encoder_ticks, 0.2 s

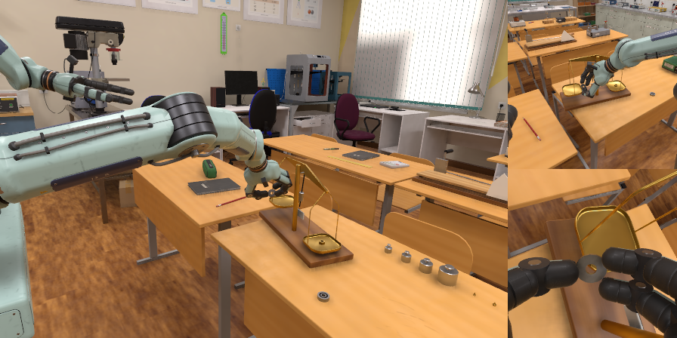R joints 5 73 37 62 110 -33 -90, 893 29 130, 59 34 -73, 76 -53 38, 18, tips 0 -23 159, 15 17 161, -15 17 161. L joints 40 -17 5 146 70 66 -64, 468 261 444, 82 -54 -22, -54 -84 6, 152, tips 0 92 177, 15 -91 178, -15 -91 178. Torso joints 507. Camera 210 -836 538, 55 79 -28, 82 -57 3
2105,2874,2469,2756,3305,1669,1019,18,0,-23,159,15,17,161,-15,17,161,2502,1851,2104,3707,2847,2796,1315,152,0,92,177,15,-91,178,-15,-91,178,507

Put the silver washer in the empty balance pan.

2099,2930,2504,2663,3340,1642,941,3,0,-20,157,15,14,159,-15,14,159,2502,1851,2103,3707,2846,2797,1314,152,0,92,177,15,-91,178,-15,-91,178,507
